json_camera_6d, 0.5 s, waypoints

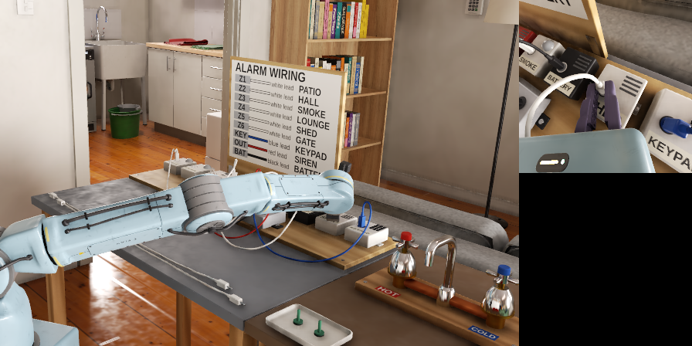R 189 91 1508, 12 25 96, 99 7 -14, 11. Base. Camera 1344, 4 -96 -28
{"arm": {"position": [0.189, 0.091, 1.508], "rotation": [0.103, -0.965, 0.240, 0.988, 0.070, -0.140], "gripper": 0.011}, "base": [0.000, 0.000, 0.000]}

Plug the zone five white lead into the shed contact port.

{"arm": {"position": [0.189, 0.089, 1.506], "rotation": [0.107, -0.967, 0.232, 0.987, 0.076, -0.139], "gripper": 0.026}, "base": [0.000, 0.000, 0.000]}
